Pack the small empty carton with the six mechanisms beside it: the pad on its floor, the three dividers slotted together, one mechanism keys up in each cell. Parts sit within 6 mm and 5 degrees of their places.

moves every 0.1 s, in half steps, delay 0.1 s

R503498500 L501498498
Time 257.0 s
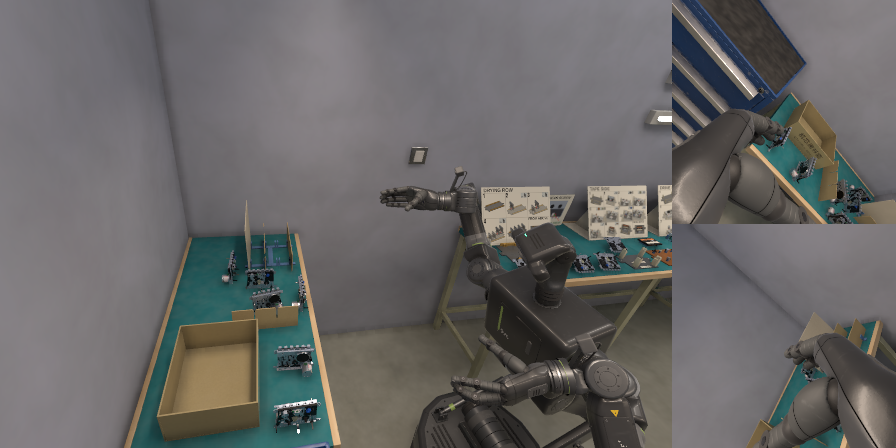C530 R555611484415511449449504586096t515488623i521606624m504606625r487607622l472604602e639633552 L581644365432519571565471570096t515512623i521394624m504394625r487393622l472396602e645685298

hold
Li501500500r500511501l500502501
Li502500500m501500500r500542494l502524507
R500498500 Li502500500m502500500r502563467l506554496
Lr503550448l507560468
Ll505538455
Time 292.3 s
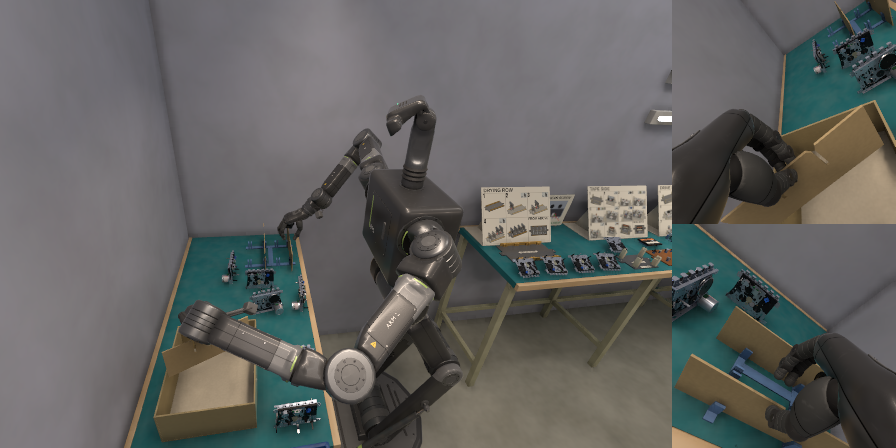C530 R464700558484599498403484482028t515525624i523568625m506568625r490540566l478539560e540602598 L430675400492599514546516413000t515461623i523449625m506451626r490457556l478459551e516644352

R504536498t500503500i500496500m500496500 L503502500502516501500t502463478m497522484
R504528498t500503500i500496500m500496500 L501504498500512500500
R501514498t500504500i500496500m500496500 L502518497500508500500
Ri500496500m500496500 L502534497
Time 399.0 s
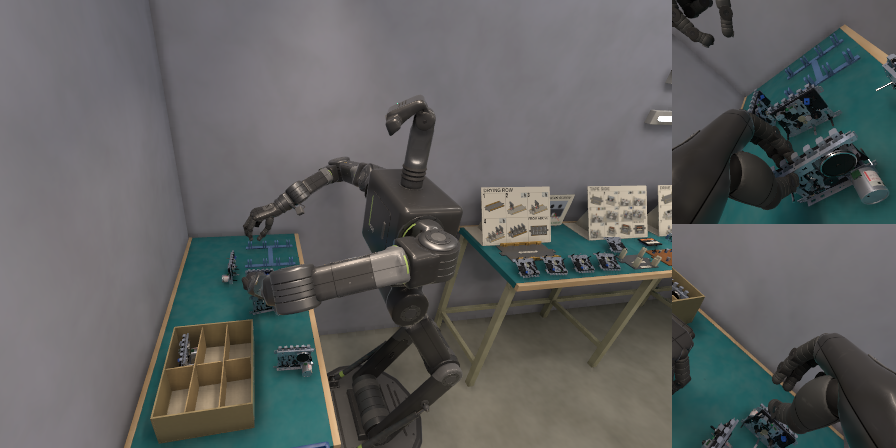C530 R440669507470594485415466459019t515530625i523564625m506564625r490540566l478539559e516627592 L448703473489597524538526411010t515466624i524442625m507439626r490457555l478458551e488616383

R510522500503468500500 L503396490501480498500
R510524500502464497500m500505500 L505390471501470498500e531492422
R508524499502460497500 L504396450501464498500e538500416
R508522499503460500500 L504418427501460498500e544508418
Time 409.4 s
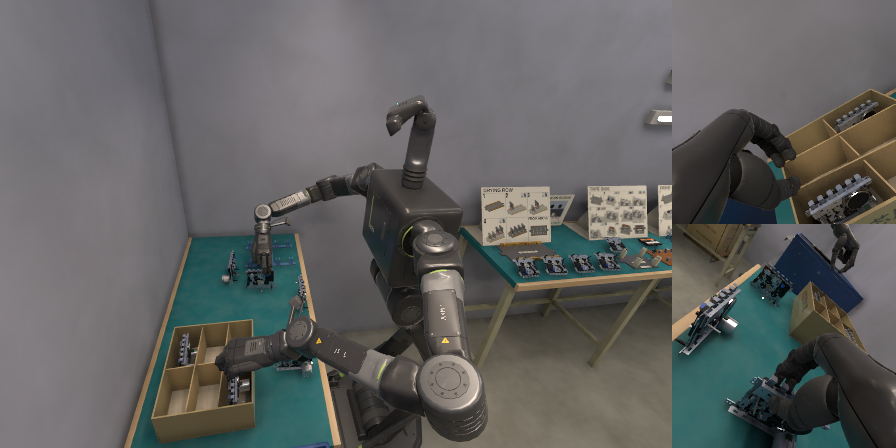C530 R449706508504597475516474405009t515536624i524560626m506560625r490542556l478542551e504646578 L457672377465593511594534510016t515469625i524438626m506438625r490461563l479461557e556615326

Rt502524491m500488494r500501499 L572472483474510500500l500500502
L556490488483506499500r500500502l500500501
L532498492r500499501
Lr500499501
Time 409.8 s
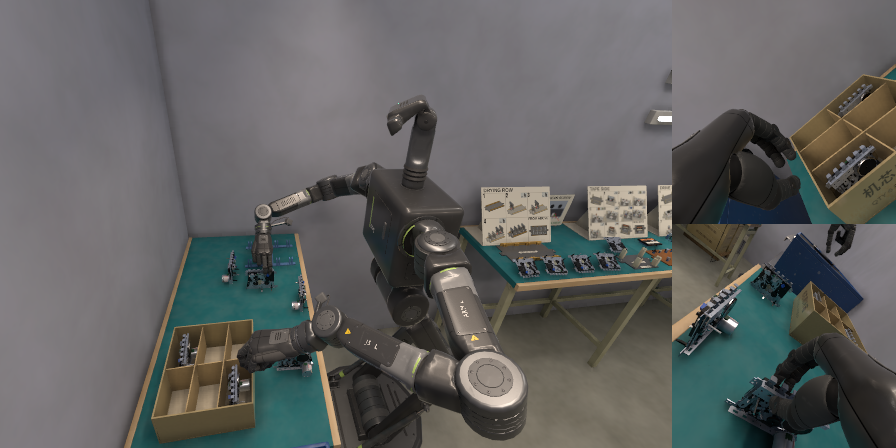C530 R449706508504597475516474405009t515535625i524559626m507560625r490543556l478542551e504646578 L469668374466594500594534501016t515469625i524438626m506438625r490461565l479461559e567613325

hold
hold
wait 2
L498500499
hold
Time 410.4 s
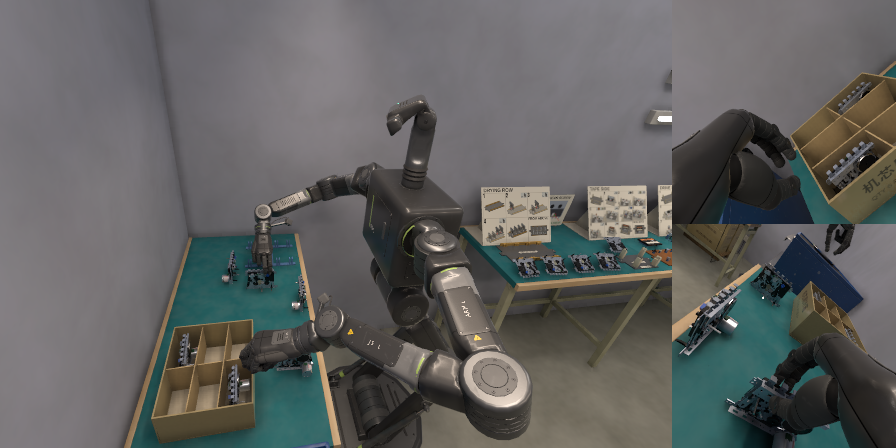C530 R449706508504597475516474405009t515535625i524559626m507560625r490543556l478542551e504646578 L468668374466594500594534501016t515469625i524438626m506438625r490460566l479461559e568613325

L498500499
hold
hold
hold
R500476500 L492498481496500499500t500505500i500495500m501495500
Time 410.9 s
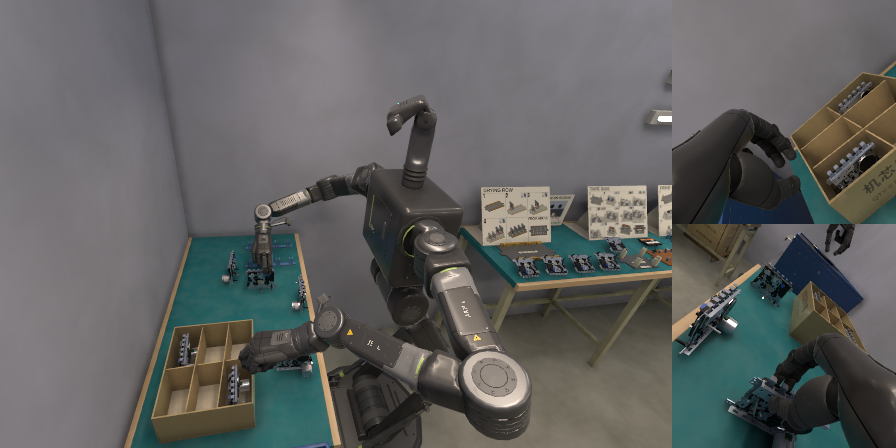C530 R449706508504597475516474405009t515535625i524559626m507560625r490543556l478542551e504646578 L468668374466594500594534501016t515469625i524438626m506438625r490460566l479461559e567613325

R498450499 L485498458492498497500t500510500i500490500m501489500
R498420499500508500500 L496496433485496493500t500512499i500488499m500488500
R501400496500514500500e508448532 L521498422479494491500m500492500
R504390482500520500500e510440533 L557496428t500504500i500496500
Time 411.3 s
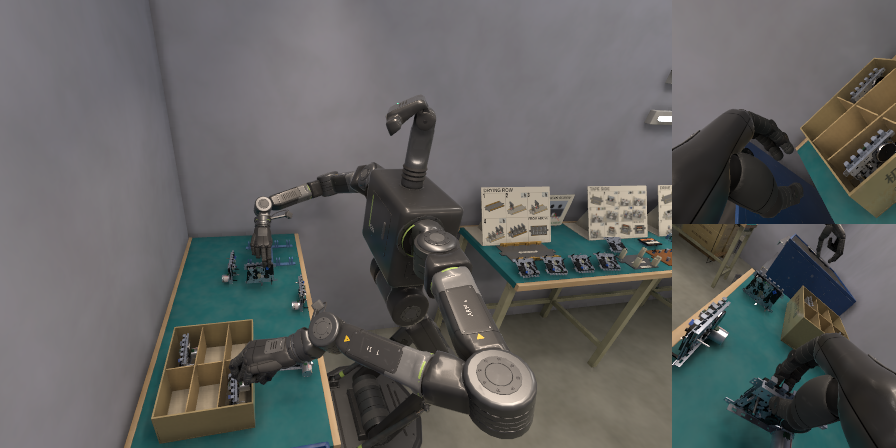C530 R448692507503597475511475404009t515535625i524559625m507559625r490543556l478542551e505639582 L468668362470595491595530500039t515480624i524426625m506426625r490460566l479461559e571612325

R507392465499524502500e507450523 L587496444496498499500
R511410437499526502500t503525490 L603496459511504506500
R511430415500528503500 L600500470519508508500e635478543
R511456396502530501500 L579500478518506506500
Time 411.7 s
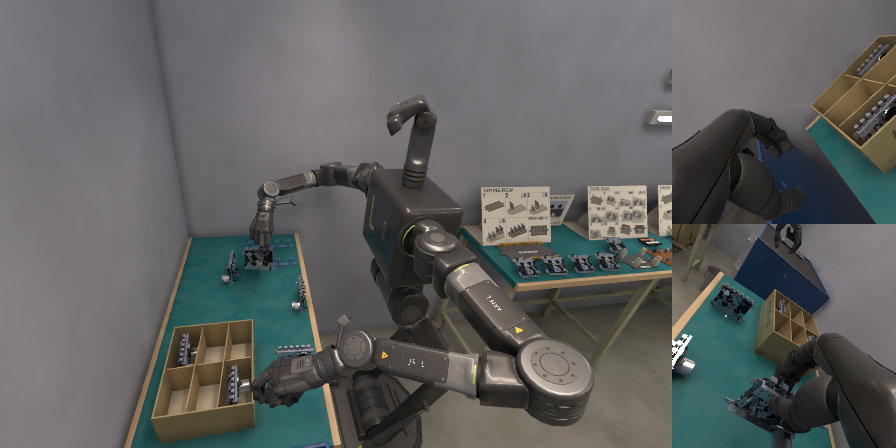C530 R450674496497597475494475403009t515535625i524559625m507559625r490543556l478542551e505633585 L487668353468595495595532500042t515481625i524424625m506425625r490460566l479461559e596607331

R510478388500532500500 L551498487509504505500
R510492383500532500500 L523498493504502501500
R509496382499534502500 L507500498
R510498383500534503500
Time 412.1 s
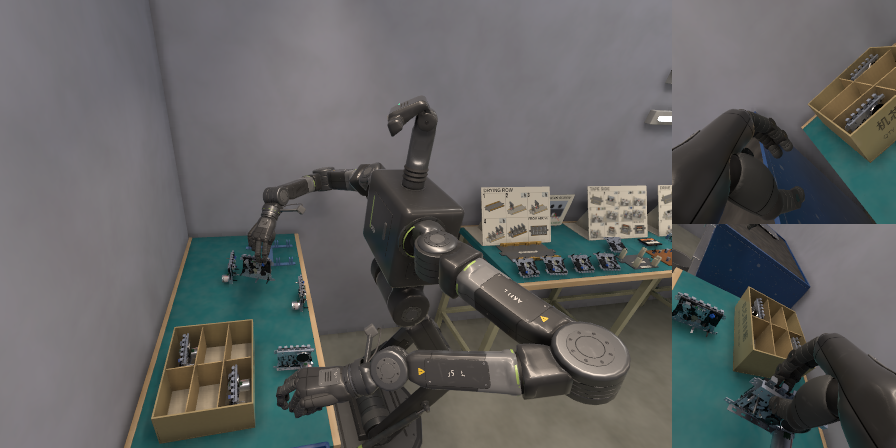C530 R452672474492597477474476407009t515535625i524559625m507559625r490543556l478542551e495639576 L494668352466594500594534500042t515481625i524425625m506425625r490460566l479461559e605605335

R510498383500534503500
R510498383500534503500
R512498382500536503500
R510498383500536503500
